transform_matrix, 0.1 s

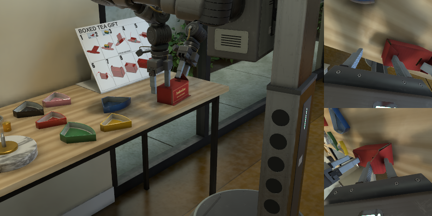R 357 -33 77, 0 62 -79, -1 -79 -62, 35. L 357 121 80, 0 -1 -100, -1 -100 1, 84. Base. Camera -482 1398 624, 51 -77 -38, -84 -54 -2
right matrix: 1.000 -0.007 0.004 0.357 -0.008 -0.787 0.617 -0.033 -0.001 -0.617 -0.787 0.077; gripper: 0.035
left matrix: 1.000 -0.014 0.001 0.357 -0.014 -1.000 -0.011 0.121 0.001 0.011 -1.000 0.080; gripper: 0.084
base: 0.000 0.000 0.000

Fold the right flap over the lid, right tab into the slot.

right matrix: 1.000 -0.007 0.004 0.357 -0.008 -0.787 0.617 -0.033 -0.001 -0.617 -0.787 0.076; gripper: 0.034
left matrix: 1.000 -0.014 0.000 0.357 -0.014 -1.000 -0.004 0.121 0.000 0.004 -1.000 0.078
